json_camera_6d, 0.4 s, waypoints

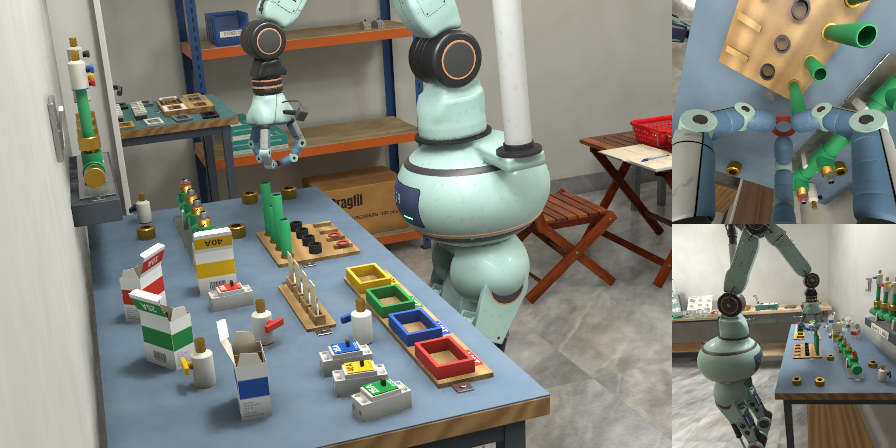R -121 -114 1790, 8 95 30, -95 16 -26, 18, tips 0 -17 133, 14 8 133, -16 9 133. Base. Camera 574, -8 -95 -30
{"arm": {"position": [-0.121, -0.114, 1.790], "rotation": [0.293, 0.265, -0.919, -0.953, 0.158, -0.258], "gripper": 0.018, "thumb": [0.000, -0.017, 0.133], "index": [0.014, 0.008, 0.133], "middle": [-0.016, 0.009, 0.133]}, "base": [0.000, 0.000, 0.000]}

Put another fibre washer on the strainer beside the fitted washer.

{"arm": {"position": [-0.266, -0.123, 1.828], "rotation": [0.293, 0.270, -0.917, -0.953, 0.157, -0.258], "gripper": 0.003, "thumb": [0.000, -0.014, 0.131], "index": [0.009, 0.005, 0.130], "middle": [-0.011, 0.006, 0.130]}, "base": [0.000, 0.000, 0.000]}
